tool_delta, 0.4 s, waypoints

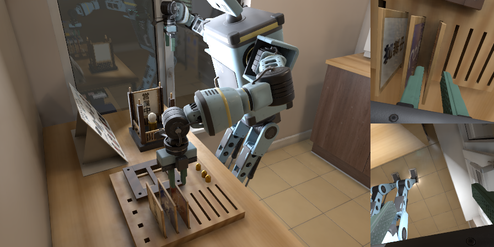R -92 411 1637, 0 100 0, -31 0 95, 110. L -30 585 670, 1 100 0, 90 0 44, 26. Base. Camera 757, -1 49 87, 100 1 0

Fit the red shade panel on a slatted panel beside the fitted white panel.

R500500500 L500500530500500500500 B500500500
